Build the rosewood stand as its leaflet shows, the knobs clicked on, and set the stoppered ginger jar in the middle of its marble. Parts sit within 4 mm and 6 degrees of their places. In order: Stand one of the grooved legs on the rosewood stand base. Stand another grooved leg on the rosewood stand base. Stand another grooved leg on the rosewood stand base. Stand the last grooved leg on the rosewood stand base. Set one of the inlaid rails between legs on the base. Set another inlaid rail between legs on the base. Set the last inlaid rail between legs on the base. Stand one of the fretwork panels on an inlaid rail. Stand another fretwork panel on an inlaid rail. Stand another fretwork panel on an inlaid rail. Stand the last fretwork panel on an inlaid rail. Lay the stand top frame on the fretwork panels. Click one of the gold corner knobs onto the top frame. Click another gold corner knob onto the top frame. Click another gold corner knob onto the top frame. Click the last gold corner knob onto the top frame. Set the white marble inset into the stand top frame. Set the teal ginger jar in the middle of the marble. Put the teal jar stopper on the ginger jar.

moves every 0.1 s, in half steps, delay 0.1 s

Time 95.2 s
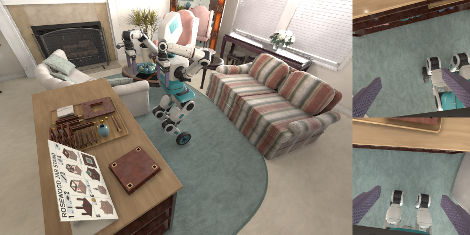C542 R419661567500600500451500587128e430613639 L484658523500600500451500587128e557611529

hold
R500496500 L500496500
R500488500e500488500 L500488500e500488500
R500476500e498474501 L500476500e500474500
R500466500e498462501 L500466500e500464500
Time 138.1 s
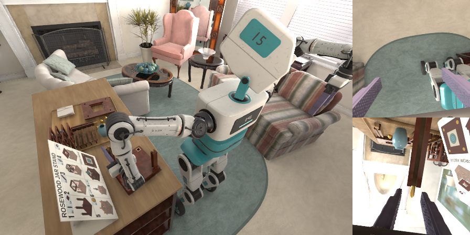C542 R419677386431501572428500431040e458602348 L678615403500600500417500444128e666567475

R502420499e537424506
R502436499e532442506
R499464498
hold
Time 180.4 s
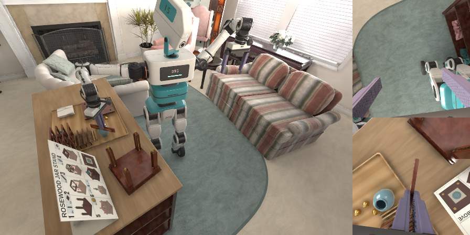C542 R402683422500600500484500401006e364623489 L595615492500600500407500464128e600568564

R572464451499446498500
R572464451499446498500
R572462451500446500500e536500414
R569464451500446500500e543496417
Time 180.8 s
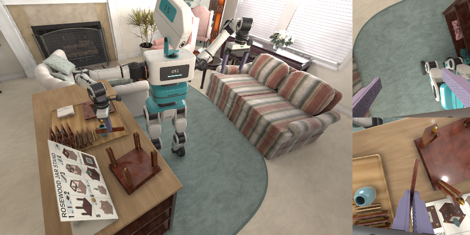C542 R418675411501600500526500403006e369625469 L595615492500600500407500464128e600568564

R569470451498446501500e544492423 Le503500501
R566480454497450499500
R553498463499460498500
R538516473500472500500
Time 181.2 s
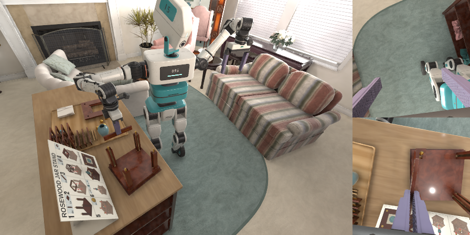C542 R433669401500600500562500421006e379623452 L595615492500600500407500464128e600567564

R519516485498484501500
hold
R501500502499500498500
hold
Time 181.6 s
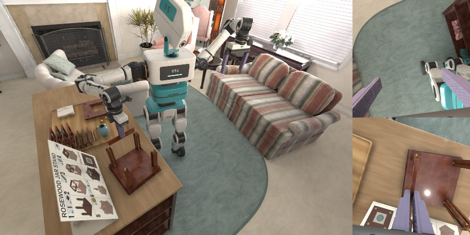C542 R436671398500600500569500428006e383624447 L595615492500600500407500464128e600567564

hold
R500506500
R498514501
R498522501
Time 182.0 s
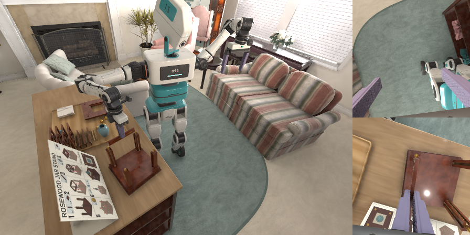C542 R437672398501600500569499428006e383624447 L595615492500600500407500464128e600567564

R500528500
R500528500
R500524500
R500524500
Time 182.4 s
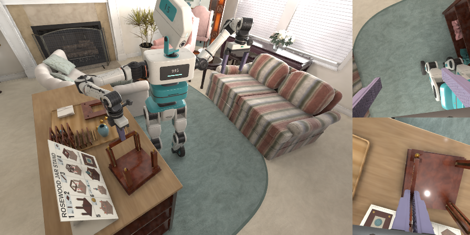C542 R436678398500600500569500428006e382625448 L595615492500600500407500464128e600567564

R500528500
R500542500
R500560500
R500574500
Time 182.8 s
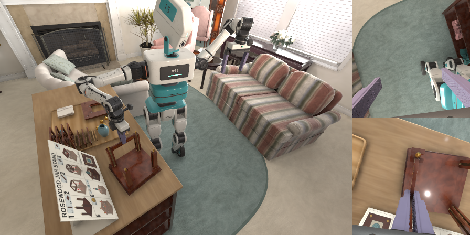C542 R436686398500600500569500428006e381627449 L595615492500600500407500464128e600567564

R500580500
R500582500
R500580500
R500568500
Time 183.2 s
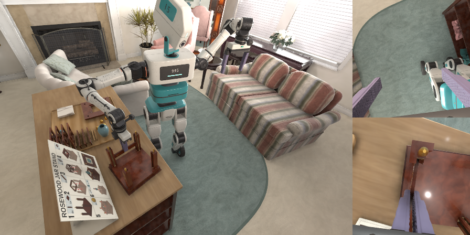C542 R436705398500600500569500428006e381631449 L595615492500600500407500464128e600567564

R500554500
R500538500e504504495
R500524500500500500514e503498496
R500510500
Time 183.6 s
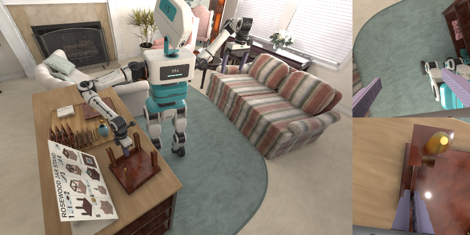C542 R436715398500600500569500428006e382633449 L595615492500600500407500464128e600567564

R500504500
R500500500
hold
hold
R498464501500502500494
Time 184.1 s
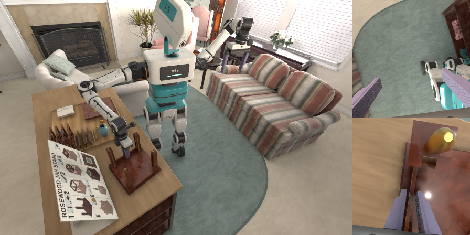C542 R436716398500600500569500428020e382633448 L595615492500600500407500464128e600567564

R492428502500506500500
R478412509500514500500
R461412516500522500500
R448418520502530499500
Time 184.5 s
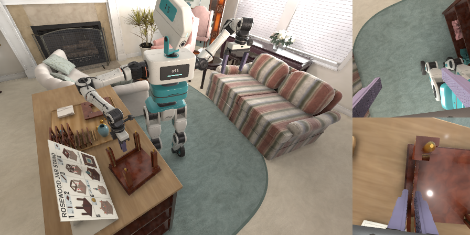C542 R434703399500600500565499424014e379630451 L595615492500600500407500464128e600567564

R437426526503536501500
R425446530501544502500
R416468533500550500500
R412488534502552499500
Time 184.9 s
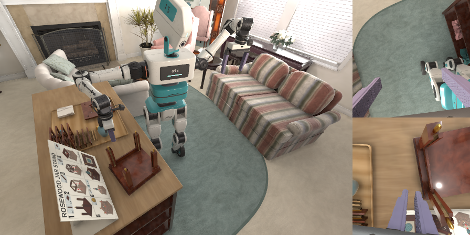C542 R418687406500600499537499407014e372625463 L595615492500600500407500464128e600567564

R412502534503552501500
R410508535501552502500
R410506535501552502500e482492570
R410504535500552500500e487500566
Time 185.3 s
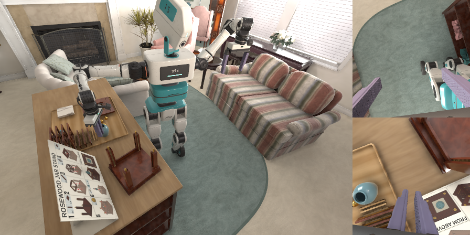C542 R398687413500600500497500400014e366622479 L595615492500600500407500464128e600567564

R410506535500552500500e491494565
R410506535501552502500e495492555
R410506535501552502500
R410506535500552500500
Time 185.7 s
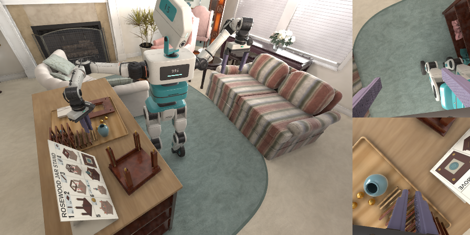C542 R378688421500600500458500409014e363621494 L595615492500600500407500464128e600567564

R410506535501552502500
R410506535501552502500
R414512534499552503500
R427536529499542503500
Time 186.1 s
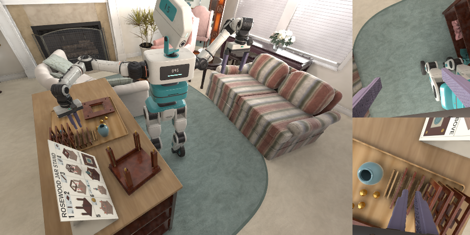C542 R360689428500600500429500430014e363620503 L595615492500600500407500464128e600567564

R446564521500530500500e500512509
R470580511500518500500
R492582502
R500574500
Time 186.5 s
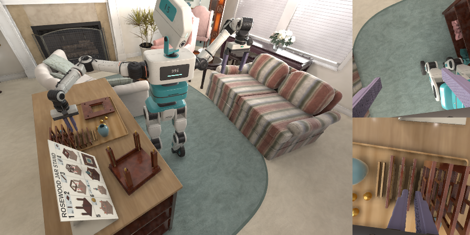C542 R348702433501600500413500450014e364621505 L595615492500600500407500464128e600567564

R500560500
R500534500
R502510499
R502500499
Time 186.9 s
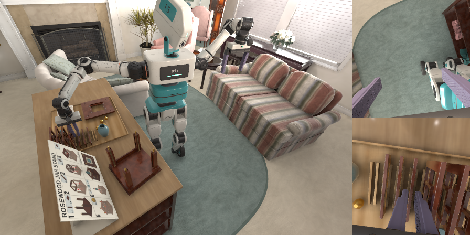C542 R348715433500600500413500450014e363622502 L595615492500600500407500464128e600567564

hold
R500502500
R500516500
R500532500
R500538500
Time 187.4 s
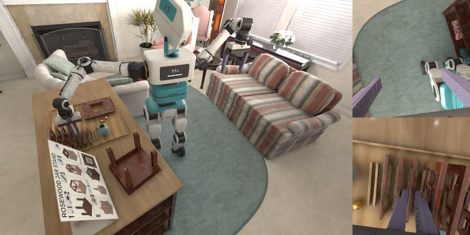C542 R348716433500600499413500450014e363623502 L595615492500600500407500464128e600567564

R498536501501500502500
R498520501
R500506500
hold
